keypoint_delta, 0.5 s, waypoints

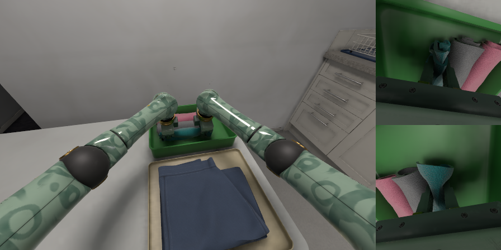R 66 492 501, -4 97 25, 18 25 -95, 21. L -91 490 477, -5 97 25, -17 -26 95, 18. Base. Head -6 42. Camera 527, 0 67 74, 100 0 0

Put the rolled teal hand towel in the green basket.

R498501509500497503496495524 L499503508496494509494495522 B500500500 E501500
